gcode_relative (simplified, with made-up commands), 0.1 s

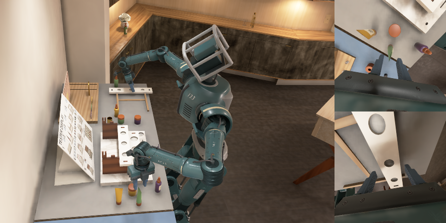R 340 -632 30, -34 0 -94, 0 -100 0, 78. L 385 346 112, 0 1 -100, -94 -33 0, 36. Base. Camera 526 1268 1188, -19 -79 -58, -98 17 10

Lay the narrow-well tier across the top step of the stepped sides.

T1 G91 G1 X-0.7 Y0.6 Z-8.0
